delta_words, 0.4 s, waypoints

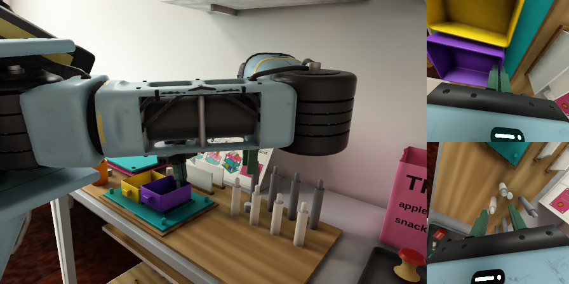R 100 255 658, 1 100 0, -10 0 100, 44. L -72 354 735, 17 97 -16, 64 2 77, 2. Base. Camera 417, 1 29 96, 100 -5 0

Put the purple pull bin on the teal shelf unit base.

R right 0 ccw 1 L down 12 tipaway 0 close 2 B500500500
